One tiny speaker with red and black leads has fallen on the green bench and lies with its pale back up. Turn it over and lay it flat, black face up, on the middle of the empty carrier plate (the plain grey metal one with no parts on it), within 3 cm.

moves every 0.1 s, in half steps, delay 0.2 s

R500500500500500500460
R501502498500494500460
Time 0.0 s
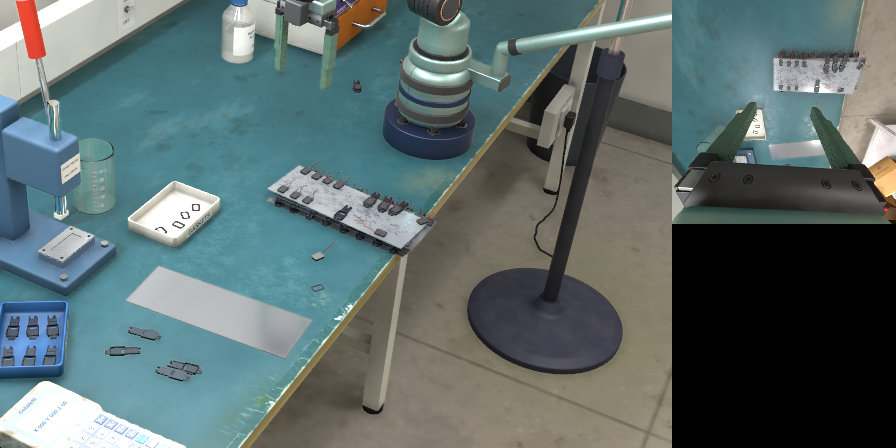C535 R506710648500600500581500442080

R502506494500486500460
R504514485500470500460
R505522478500452500487
R508528471500436500500
R510534465500422500500
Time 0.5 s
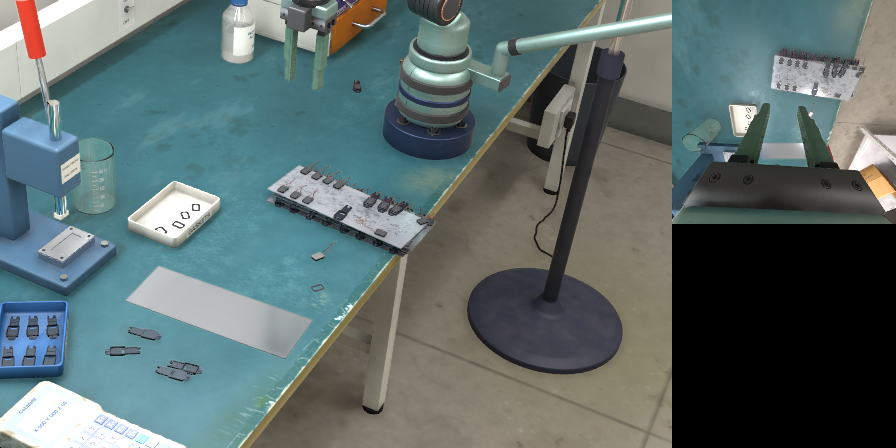C535 R506712646500600500590500456040

R511536460500416500500
R511538460500414500500
R511538460500414500500
R510538462500414500500
R510538462499414502500
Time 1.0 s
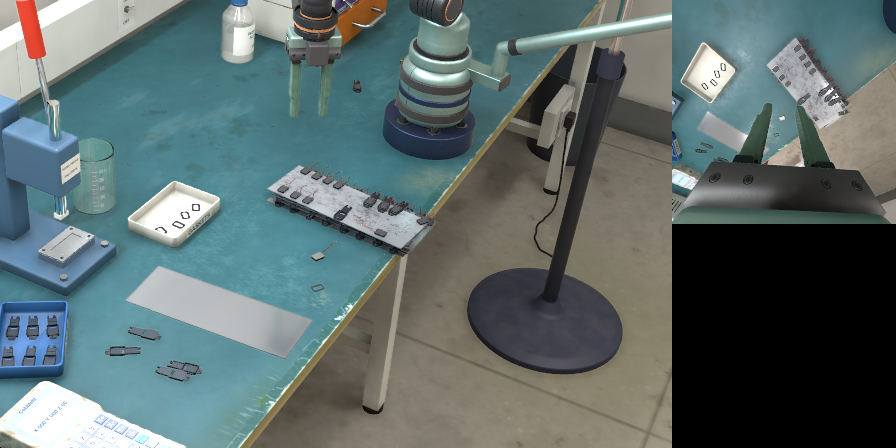C535 R509722636500600500596500529034

R511538460499414502500
R511540460500414500500
R511540460500414500500
R510542459500414500500
R511544458499412502500
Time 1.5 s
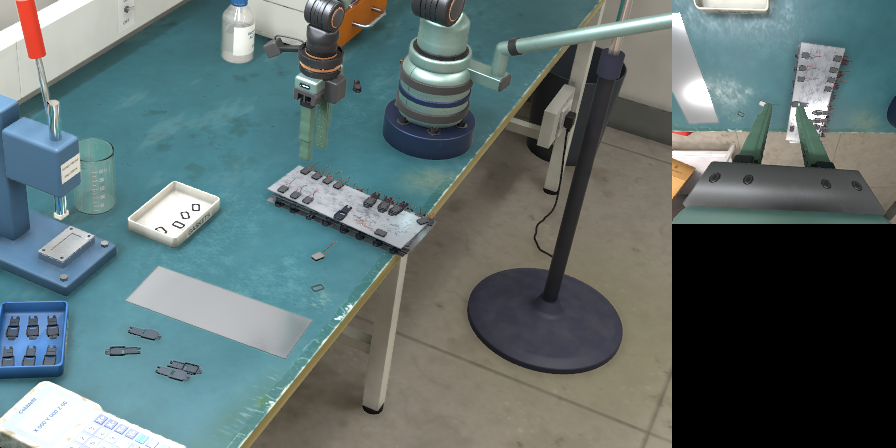C535 R512733625500600500545500589034

R512548459499414502500
R512552459500414500500
R511562458500416500500
R511574458500420500500
R509580466500442500500
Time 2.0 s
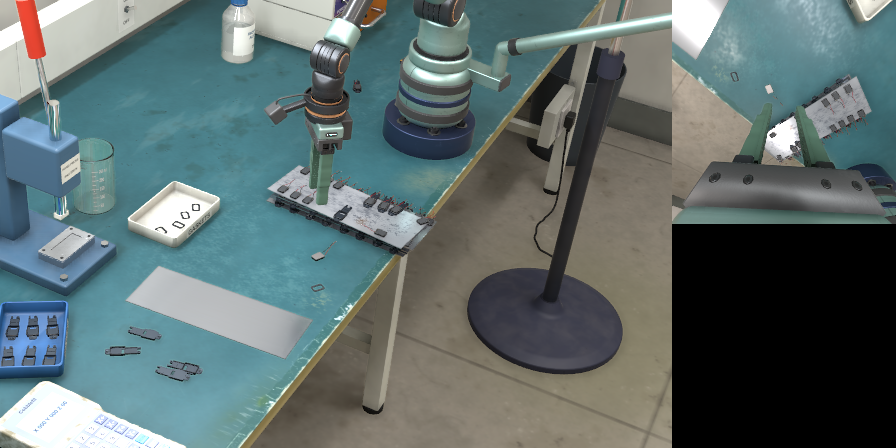C535 R515746614500600501466500594034

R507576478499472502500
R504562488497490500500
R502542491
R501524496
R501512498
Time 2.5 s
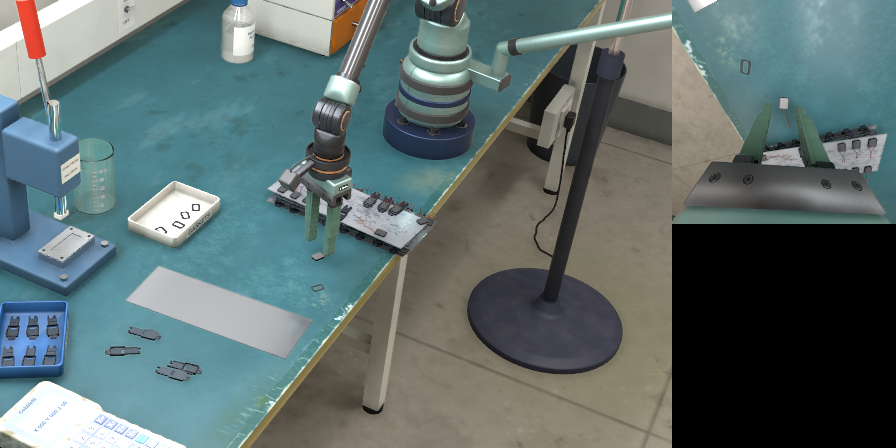C535 R517766607500600500435500576034

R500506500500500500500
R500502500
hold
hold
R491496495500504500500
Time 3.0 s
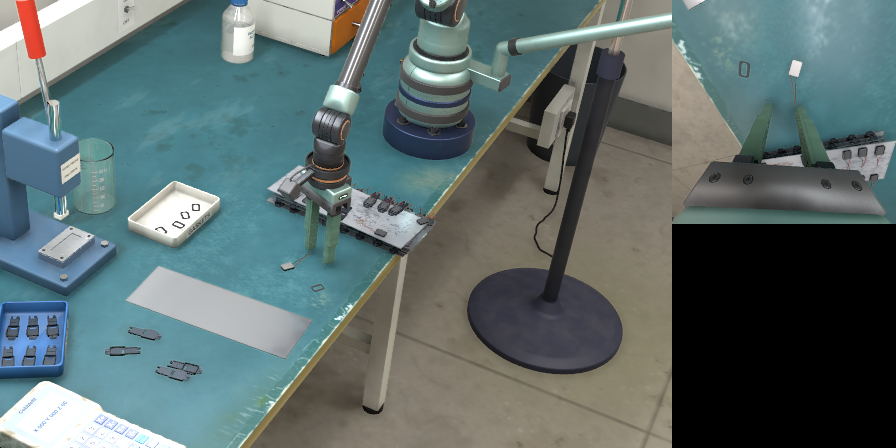C535 R517767606500600500435500576034

R479492488500508500500
R460494476500516500500
R449498467500520500500
R454500471500518500500
R466502478500512500500
R479502488499508502500
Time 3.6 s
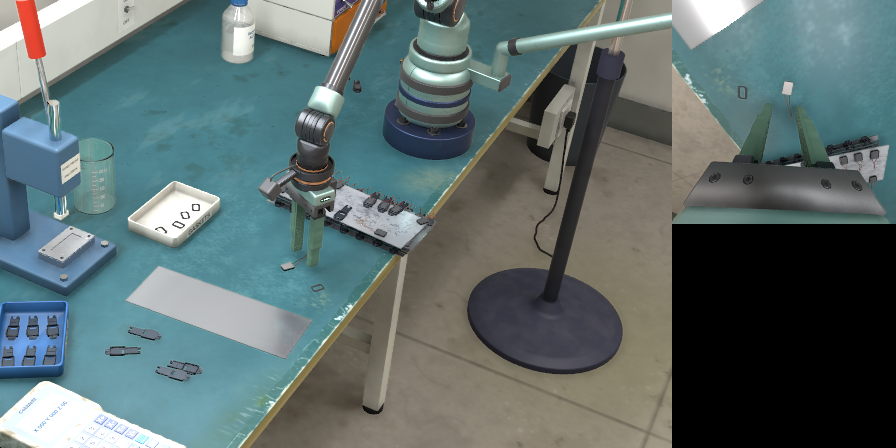C535 R509766602500600500444500583034

R489500494
R495500496500502500500
R498500499
hold
hold
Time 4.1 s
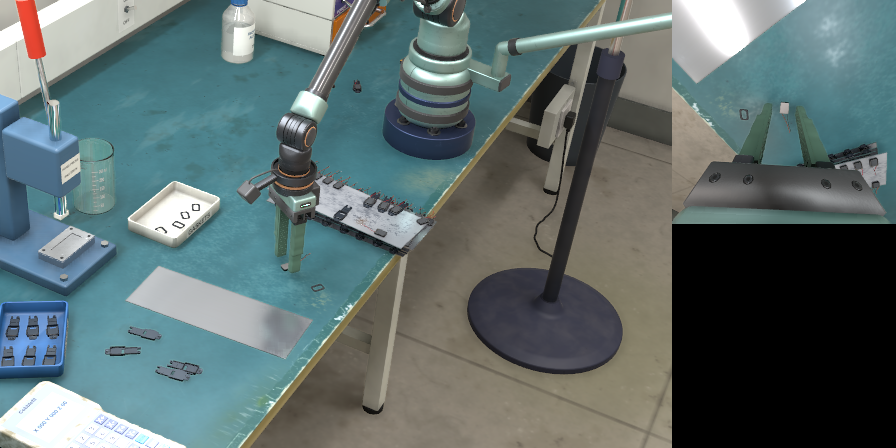C535 R504766598500600500450500586034

R500502500500500500492
R500506500
R500510500
R500510500
R500510500
R500508500
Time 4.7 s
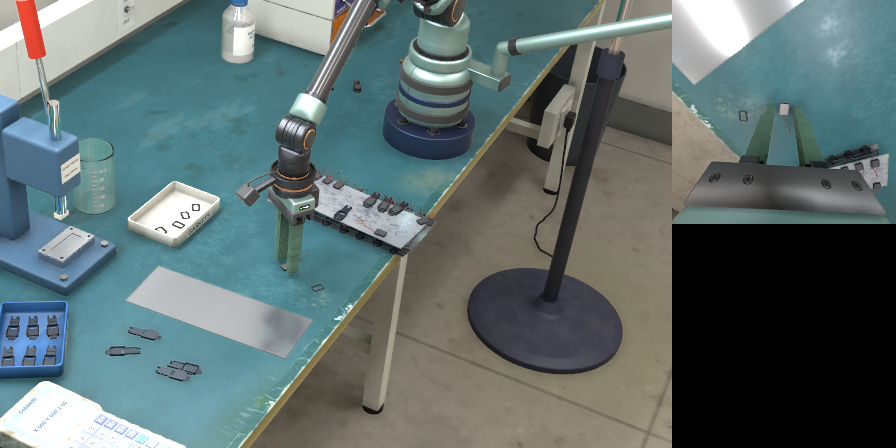C535 R504768599500600500450500587026

R500506500
R500506500
R500500500
hold
hold
hold
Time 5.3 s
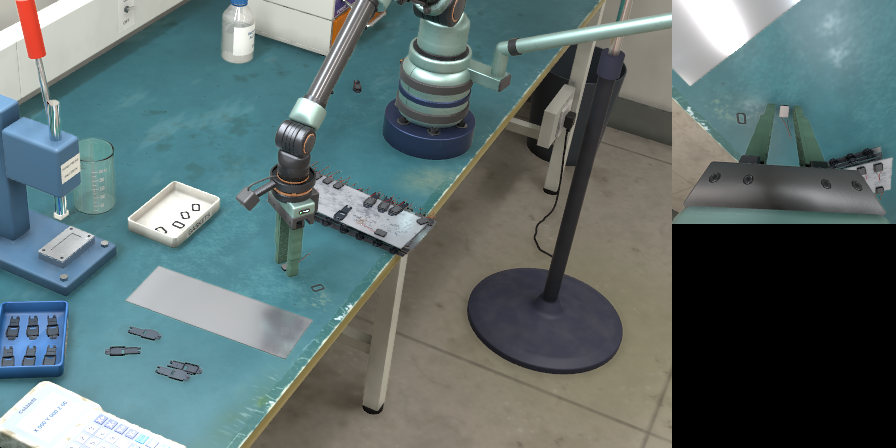C535 R504769599500600500450500587026

hold
hold
R500500500500500500483
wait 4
R502494504500506500495
R502488507500518500500
R504486514499542502500
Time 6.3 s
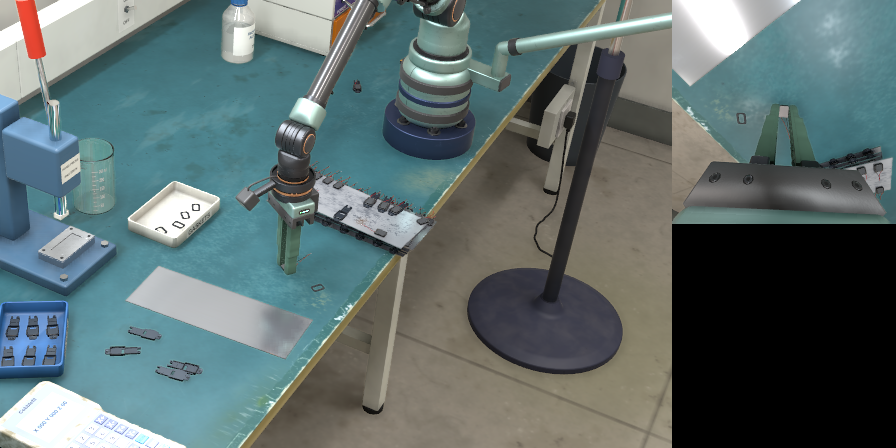C535 R504769599500600500450500587013

R508488522500566500500
R512492527500580500500
R512496530500586500500
R512498530501590498500
R512498530501590498500
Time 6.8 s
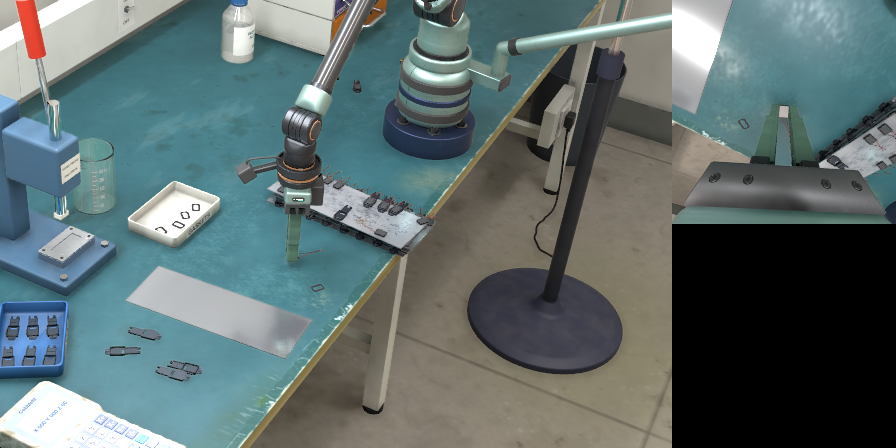C535 R506766605500600499510501600013

R512498530500590500500
R512500530500590500500
R512500530503590500500
R512500530503590500500
R512500530500590500500
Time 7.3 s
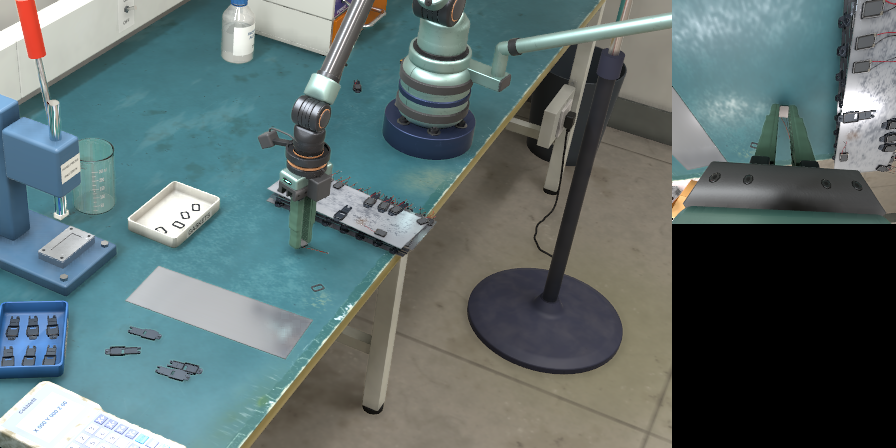C535 R509766612500600500576500565013

R512500530500590500500
R512502530500590500500
R512504530500590500500
R510504526500580500500
R508508522501566498500
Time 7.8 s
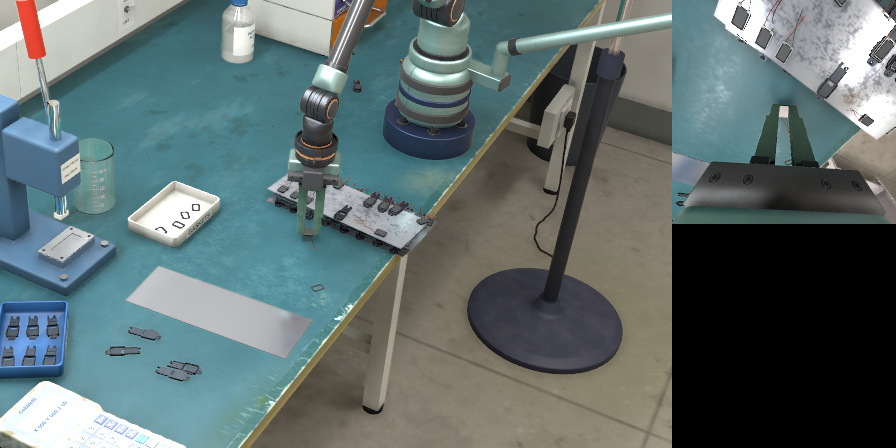C535 R512766620500600500599500487013

R506510515501544498500
R504512508500522500512
R502510501
hold
hold
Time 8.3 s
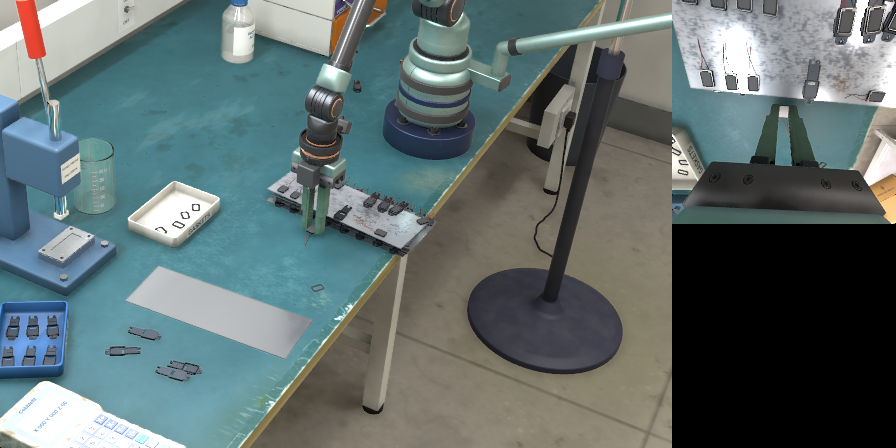C535 R514769625500600500584500446013

hold
hold
R500500500504500498500
R500498500509500495500
R500496500516500490500
R500496503522500485500
